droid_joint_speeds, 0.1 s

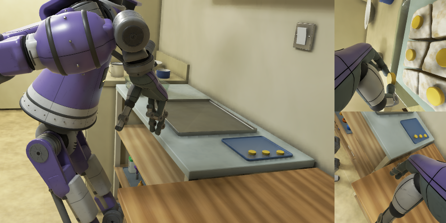R joints 139 118 -107 133 99 -88 -37, 236 -382 178, -15 -21 -97, 56 79 -26, 96, tips 15 -12 123, 23 106 124, 6 106 125, -10 40 66. L joints 92 122 -113 97 43 -72 74, -14 713 77, -61 2 -79, -3 -100 0, 9, tips 17 -30 106, 18 -63 108, 7 -44 66, -10 -42 58. Torso joints 477. Base. Camera 360 -1107 441, -8 95 -29, 99 11 7

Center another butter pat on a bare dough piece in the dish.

[0.00, 0.00, 0.00, 0.00, 0.00, 0.00, 0.00, 0.00, 0.000, 0.000, 0.000, 0.000, 0.000, 0.000, 0.000, 0.000, 0.000, 0.000, 0.000, 0.000, 0.06, -0.18, -0.30, -0.13, -0.05, 0.13, 0.22, 0.93, 0.000, 0.000, 0.000, 0.000, 0.000, 0.000, 0.000, 0.000, 0.000, 0.000, 0.000, 0.000, 0.000, 0.000, 0.000, 0.00]
